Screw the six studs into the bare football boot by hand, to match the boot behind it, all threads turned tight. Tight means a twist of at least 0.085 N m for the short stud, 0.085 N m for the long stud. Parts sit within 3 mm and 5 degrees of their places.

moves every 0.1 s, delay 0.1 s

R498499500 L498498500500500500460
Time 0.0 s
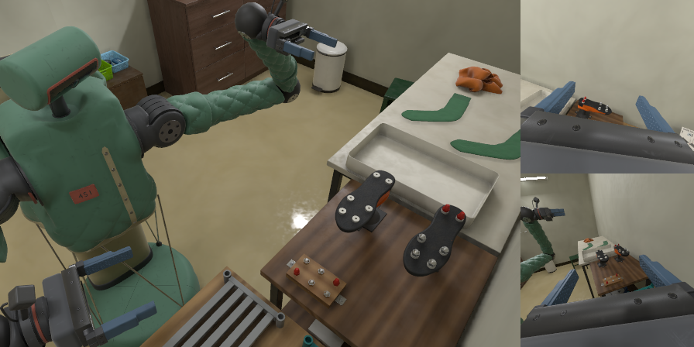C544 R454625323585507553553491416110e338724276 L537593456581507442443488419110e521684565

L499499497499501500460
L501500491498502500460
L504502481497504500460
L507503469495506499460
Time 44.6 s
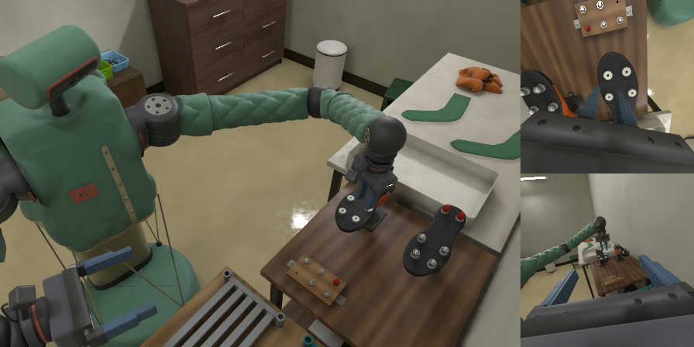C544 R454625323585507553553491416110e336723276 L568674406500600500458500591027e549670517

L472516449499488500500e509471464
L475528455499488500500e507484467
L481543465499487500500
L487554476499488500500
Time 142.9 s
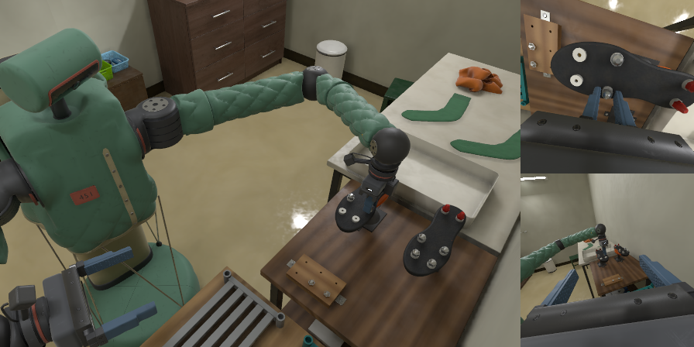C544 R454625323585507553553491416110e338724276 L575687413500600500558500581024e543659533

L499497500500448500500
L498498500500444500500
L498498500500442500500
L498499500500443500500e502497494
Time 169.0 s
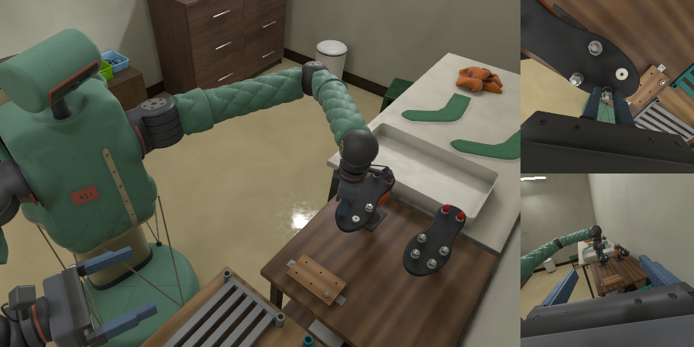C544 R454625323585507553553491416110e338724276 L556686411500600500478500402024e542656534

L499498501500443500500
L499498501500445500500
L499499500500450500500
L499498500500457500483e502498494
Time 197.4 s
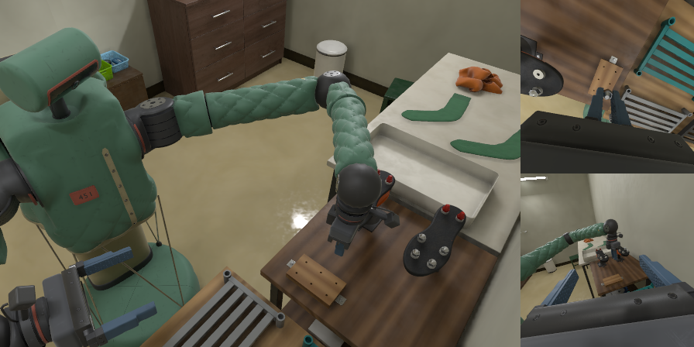C544 R454625323585507553553491416110e337723276 L549678375500600500459500409015e552644499

L517491534500441500500
L518496535500441501500
L518500535500442501500e494505527
L517502535501445500500e493503528
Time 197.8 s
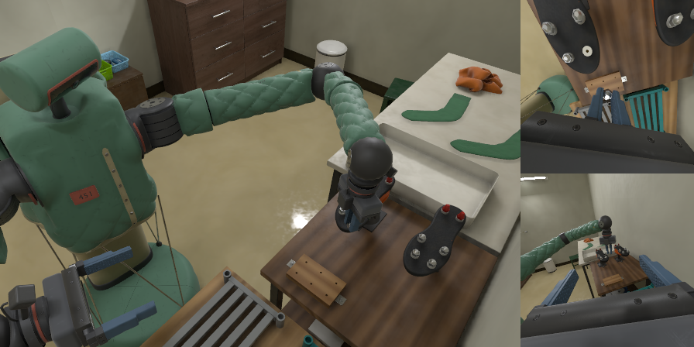C544 R454625323585507553553491416110e337723276 L556674389500600500542500409015e549645513

L516505532501456500500
L513508526500470500500
L508509517500484500500
L503507508
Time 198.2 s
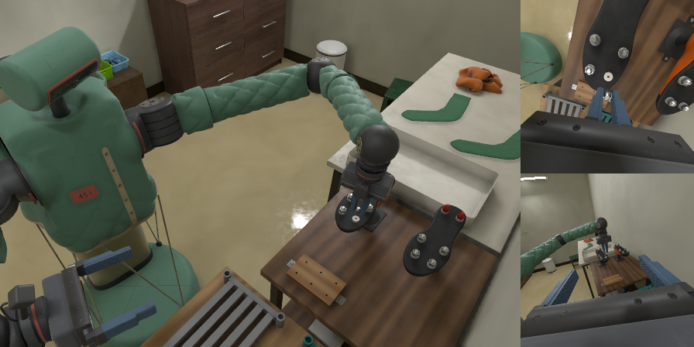C544 R454625323585507553553491416110e337723276 L563676402500600500587500451015e546647525

L500505502
L499503500500500499500
L498501500
hold
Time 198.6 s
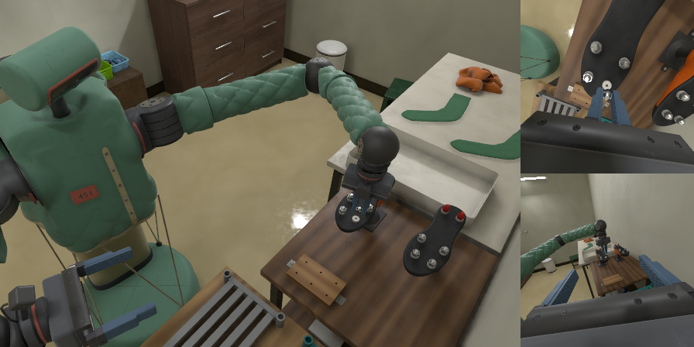C544 R454625322585507553553491416110e337723276 L564679404500600500590500456015e545648527

hold
hold
hold
L498504500
L498509501
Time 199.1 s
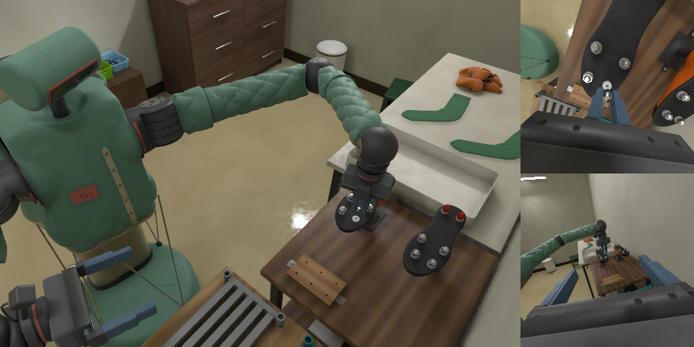C544 R454625323585507553553491416110e337723276 L564680404500600500590499456015e545648527

L499511501
L499509501
L499507500
L499505500
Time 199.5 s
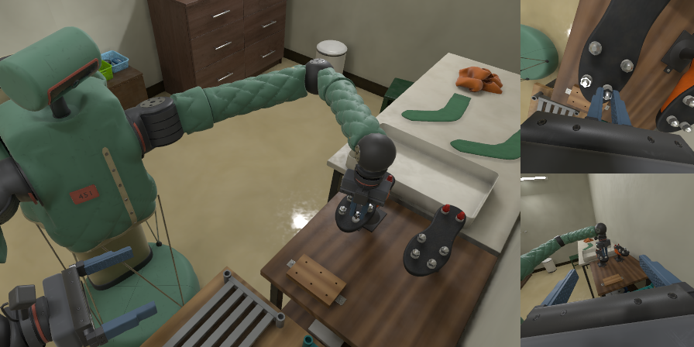C544 R454625323585507553553491416110e337723276 L564685404500600500590500456015e545650528

L499503500
L498502500500501500500
L498501500500505500500
L498501500500512500500
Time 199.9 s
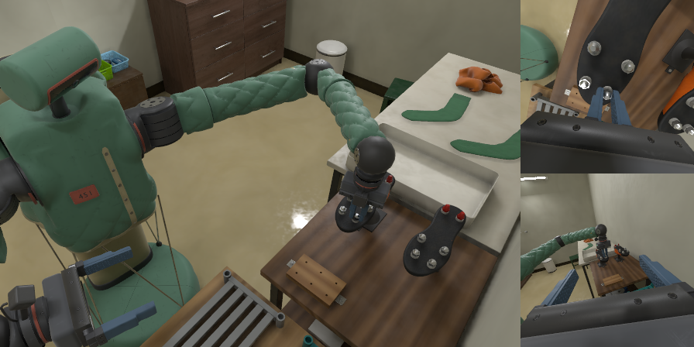C544 R454625323585507553553491416110e337723276 L564686404500600500589500455015e545650528

L499501500500523500500
L499501500500535500500e502500494
L499501500500545500500
L499500500500553500500
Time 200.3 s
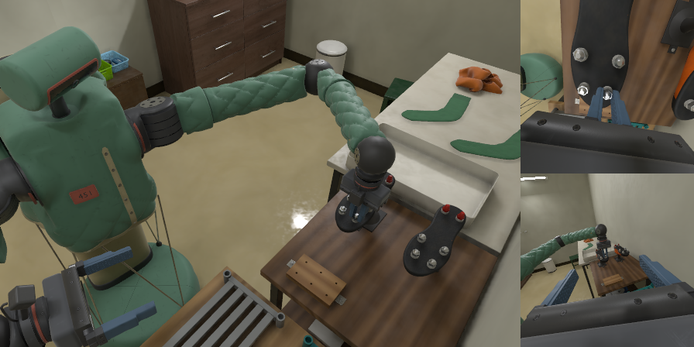C544 R454625323585507553553491416110e337723276 L564686404500600500566500425015e545651528

L499500500500556500500e502501495
L499500500500557499500
L499500500500558499500
L499500500500557500500e502501495
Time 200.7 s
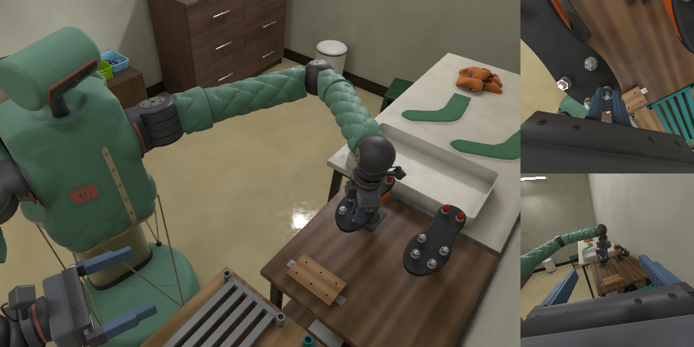C544 R454625323585507553553491416110e337723276 L564686404500600500492500400015e545651528

L499500500500557500500
L499500500500558499500
L499500500500558499500
L499500500500557499500e502501494
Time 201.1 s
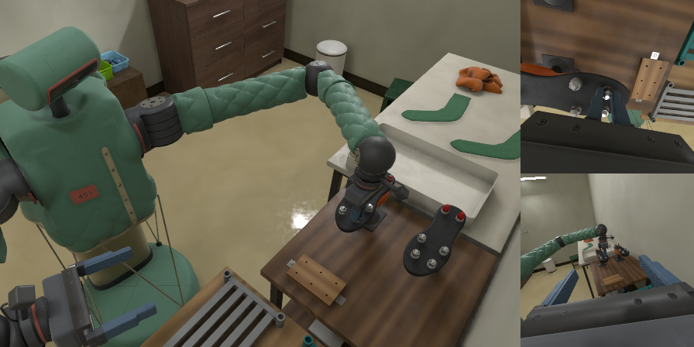C544 R454625323585507553553491416110e337723276 L564686404500600500422500437015e545652527

L499500500500556500500
L499500500500558500500
L499500500500557500500e502501495
L499500500500557499500
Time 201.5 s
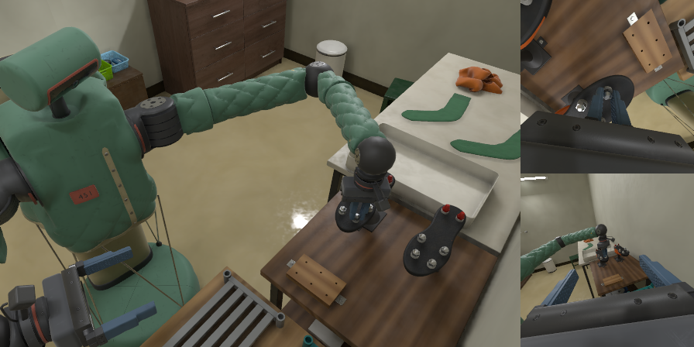C544 R454625323585507553553491416110e337723276 L564686404500600500401500514015e545652527

L499500500500556499500
L499500500500558500500e502500494
L499500500500557500500
L499500500500556500500
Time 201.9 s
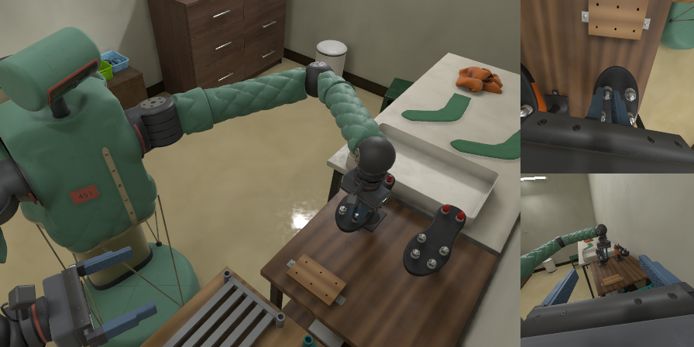C544 R454625323585507553553491416110e337723276 L564686404500600500441500581015e545653527

L499500500500558500500
L499500500500558499500e502500494
L498500500500557499500
L498500500500557500500
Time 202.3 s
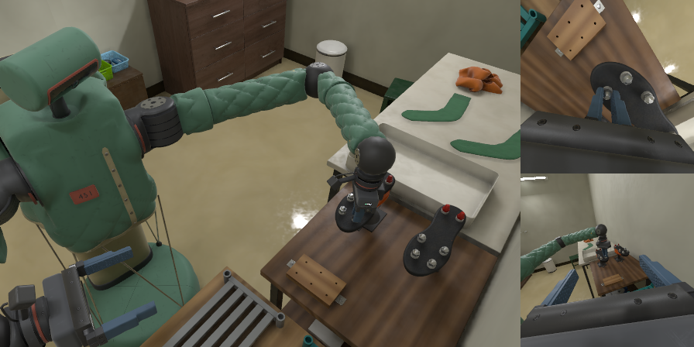C544 R454625323585507553553491416110e337723276 L564686404500600500519500598015e545653527

L498500500500550500500
L498500500500543500500e502500494
L498500500500530500500
L498500500500520500500
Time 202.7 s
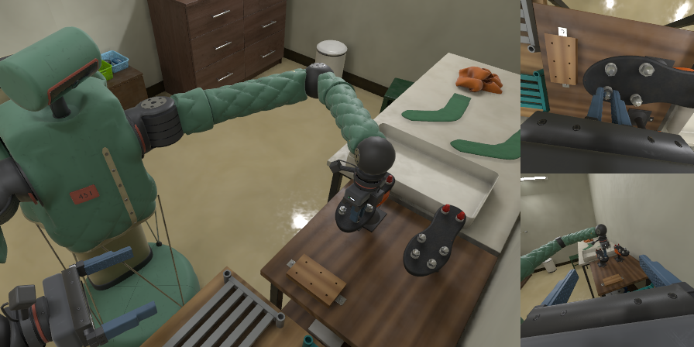C544 R454625323585507553553491416110e337723276 L564686404500600500576500565015e545653527

L498500500500509500500
L498500500500503500500
hold
hold
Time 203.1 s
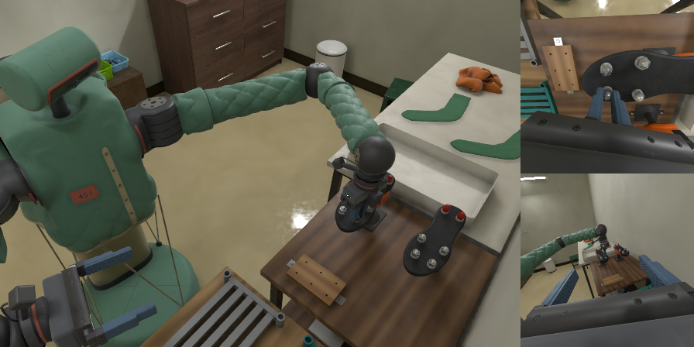C544 R454625323585507553553491416110e337723276 L564686404500600500583500556015e545653527

L498500500500495500510
L498500500500488500509
L498500500500476500500
L498500500500464500500
L499498500500454500500e502497494
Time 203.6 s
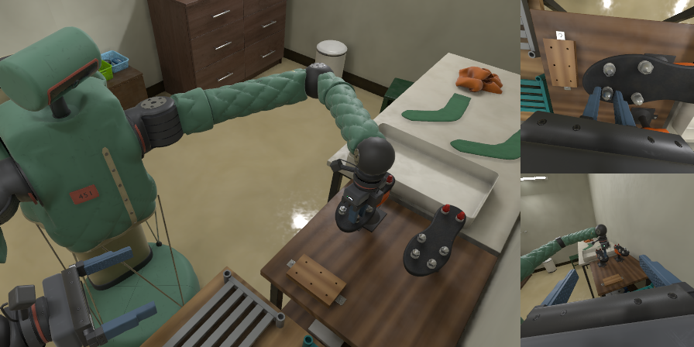C544 R454625323585507553553491416110e337723276 L564687404500600500572500569024e545654527

L499497500500447500500
L499497500500445500500
L498498501500444500500
L499498500500443500500e501497497
